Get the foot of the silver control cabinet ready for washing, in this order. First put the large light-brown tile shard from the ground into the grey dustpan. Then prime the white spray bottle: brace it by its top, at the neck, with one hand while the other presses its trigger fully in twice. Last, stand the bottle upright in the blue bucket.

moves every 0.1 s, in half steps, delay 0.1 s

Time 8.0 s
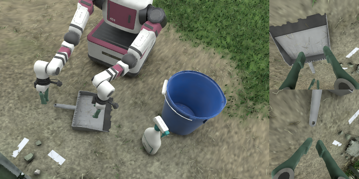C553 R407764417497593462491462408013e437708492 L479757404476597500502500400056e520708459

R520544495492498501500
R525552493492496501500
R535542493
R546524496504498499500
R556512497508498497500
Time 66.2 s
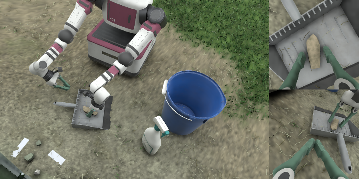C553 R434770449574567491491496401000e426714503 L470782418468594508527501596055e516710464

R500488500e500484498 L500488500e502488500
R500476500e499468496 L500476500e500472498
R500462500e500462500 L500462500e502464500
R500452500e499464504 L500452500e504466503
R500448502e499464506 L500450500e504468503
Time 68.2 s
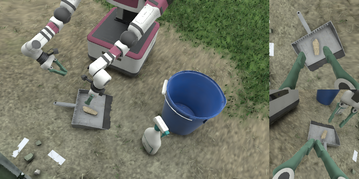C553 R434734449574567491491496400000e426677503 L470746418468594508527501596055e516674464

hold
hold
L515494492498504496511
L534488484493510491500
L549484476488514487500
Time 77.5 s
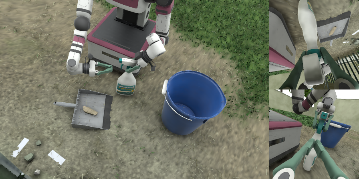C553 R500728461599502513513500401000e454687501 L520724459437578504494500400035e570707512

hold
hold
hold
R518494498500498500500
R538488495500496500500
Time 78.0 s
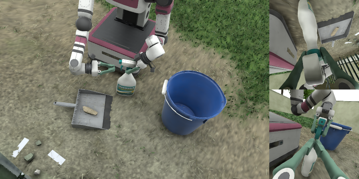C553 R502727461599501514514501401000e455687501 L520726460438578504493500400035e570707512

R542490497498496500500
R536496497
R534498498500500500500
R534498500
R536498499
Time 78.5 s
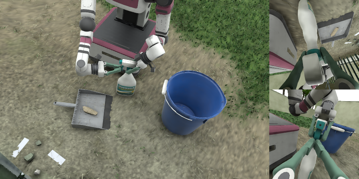C553 R511726460599501516516500401000e460686501 L520726459438578504494501400035e570706512

R534498498e512470470
R528498498e510468470
L486500502
hold
hold
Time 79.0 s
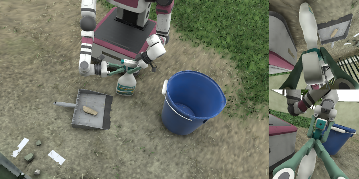C553 R515725460599500516516500401000e461682497 L522726459439579504495500400035e571706512

R526500501
R528500500e515492492
R528500500e515492492
Re516496496
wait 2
R512502500
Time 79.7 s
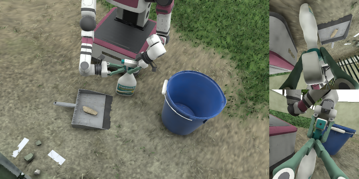C553 R515725460599500516516500401000e461681496 L522725459440580503495500400035e572706512

R498502500e499490490
R482500500e490486485
R470498502e482488488
R470500502e483494496
R476502501e488500500
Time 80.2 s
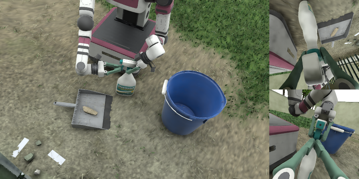C553 R509725460599500516516500401000e457679494 L520726460438578504494500400035e569706513

R484500500e492502501
R496498501e498500498
R510500501e506500499
R520500499e512500498
R524500499e514500498
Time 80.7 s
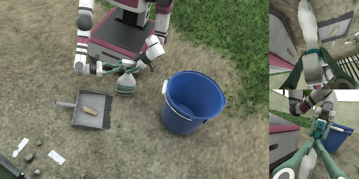C553 R509726460599501516516500401000e457679494 L520726460438578504493500400035e569706512

R524498499e514502500
R530498498e516502502
R532498500
R532496500
R532496498
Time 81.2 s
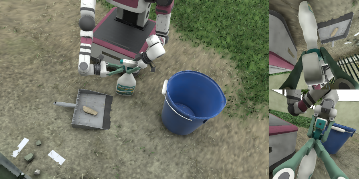C553 R514726460599501516516500401000e460679494 L521726460439579504494500400035e571706512

R530498498
hold
hold
R508500501
R492500501
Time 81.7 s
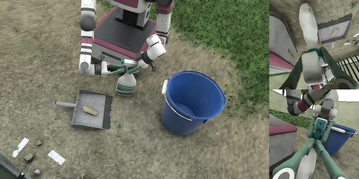C553 R515725460599500515515500401000e461681495 L522726459439579504494500400035e572706512

R470498502
R454498502
R446500503
R444500503 L500494500
R454500502e477524521 L501478496
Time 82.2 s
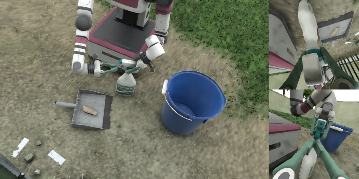C553 R502725461599501516516500401000e453679494 L520726460438578505493501400035e570707512

R468498502e484514514 L500456488
R482498502e490496499 L503434473498502500500
L503420461498504502500
L504414451496504502500
L507412447496504501500
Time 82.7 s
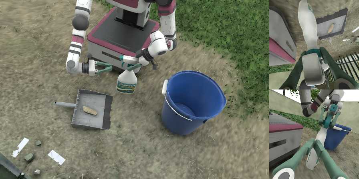C553 R498725461599501516516500401000e451681496 L520711453438578507491502400035e581702497

L511410448498504500500
L514408452498504500500
L517406458
L521406461
L526404464496500499500
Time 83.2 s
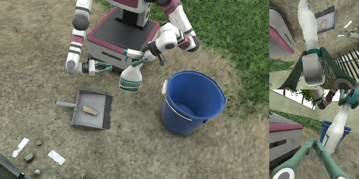C553 R498725461599501516516500401000e451681496 L524683439438578509488502401035e604668467

L528404466
L530404470496498501500
L535406471
L543410472496496501500
L549414474496496502500
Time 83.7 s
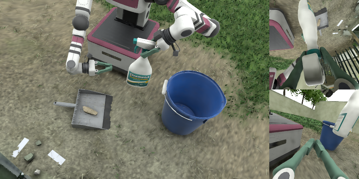C553 R498725461599500516516500401000e451681496 L534658430438578507490501401035e612638464

L559420474498496502500
L569428475500496500500
L581442473500496498500
L589458474498496498500
L596476476498496498500
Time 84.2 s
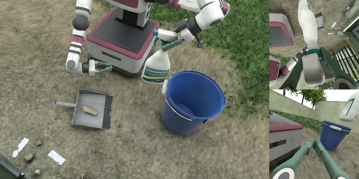C553 R498725461599501516516500401000e451681496 L554640423437577505493501400035e616620471

L600490475500496498500
L600504479501496496500
L600516481499494496500
L601522485500492498500
L600528491502492498500
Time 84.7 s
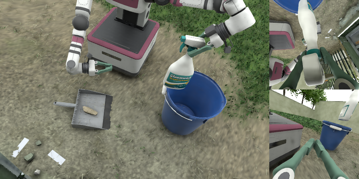C553 R498725461599501516516500401000e451681496 L579641417437578501498500400035e617617475

L592532496502492498500
L581530500502492498500
L561524502502494498500
L543518503502496498500
L523510503
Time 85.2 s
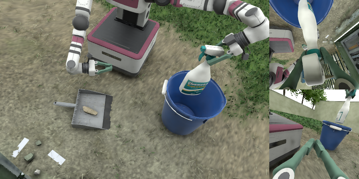C553 R498725461599501516516500401000e451681496 L601649415437578497505500400035e618619475

hold
hold
L501496504500500500500
L500496502
L500498502
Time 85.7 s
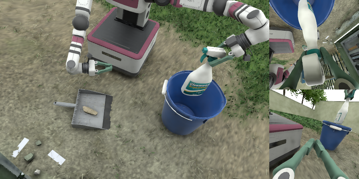C553 R498725461599501516516500401000e451681496 L602650415437578497506500400035e618619475

L498514502
L500534502
L500556502
L501574504
L501584504
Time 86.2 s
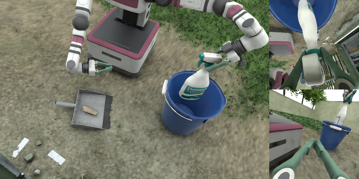C553 R498725461599501516516500401000e451681496 L601660415437578496505500400035e619621476

L501590504
L498592502
L500590502
L500590502
L500590502
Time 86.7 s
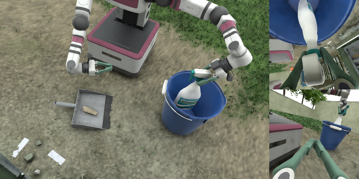C553 R498725461599501516516500401000e451681496 L601690415438578497505500400035e621638477

L500590502
L500590502
L500586502
L500578500
L502562500
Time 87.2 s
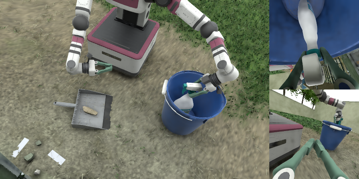C553 R498725461599501516516500401000e451681496 L601716416437578497505500400035e615658475

L500546502
L500530502
L502518500
L502506500
hold
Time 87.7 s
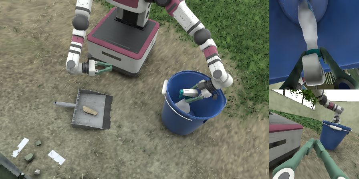C553 R498725461599501516516500401000e451681496 L601725416437578497505500400035e611663472

hold
hold
L500502500500500500529
hold
hold
hold
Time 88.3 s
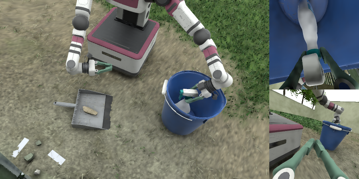C553 R498725461599501516516500401000e451681496 L601725415438578497505500400035e610663471

hold
hold
hold
hold
L500488500
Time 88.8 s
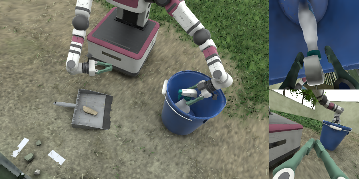C553 R498725461599501516516500401000e451681496 L601725416438578497505500400064e610664471

L500470500
L500448500
L500428500
L500416500
L500410500
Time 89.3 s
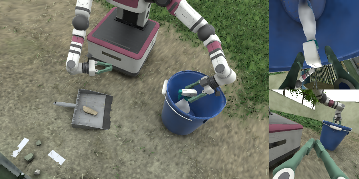C553 R498725461599501516516500401000e451681496 L601715415438578497505500400064e616657475

L498412500
L498416502
L500430500
L500448500
L500468500
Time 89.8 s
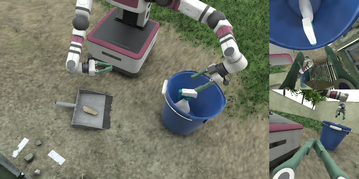C553 R498725461599501516516500401000e451681496 L601690416438578497505500400064e621638477

hold
hold
hold
hold
R500500500500500500540
hold
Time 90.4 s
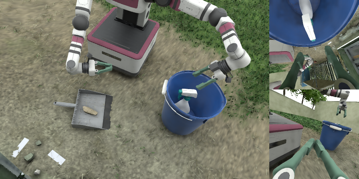C553 R498725461599501516516500401000e451681496 L601688416438578497505500400064e621637477

hold
hold
hold
hold
hold
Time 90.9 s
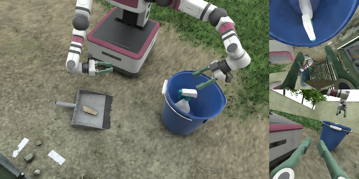C553 R498725461599501516516500401029e451681496 L601688416438578497505500400064e621637477

hold
hold
hold
hold
hold
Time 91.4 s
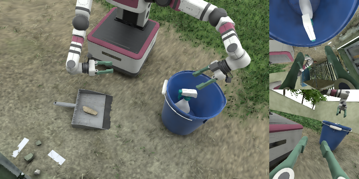C553 R498725461599501516516500401040e451681496 L601688416438578497505500400064e621637477

hold
hold
hold
hold
hold
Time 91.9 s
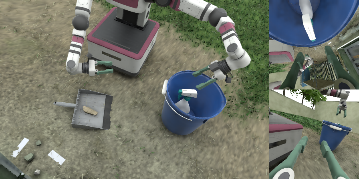C553 R498725461599501516516500401040e451681496 L601688416438578497505500400064e621637477

done
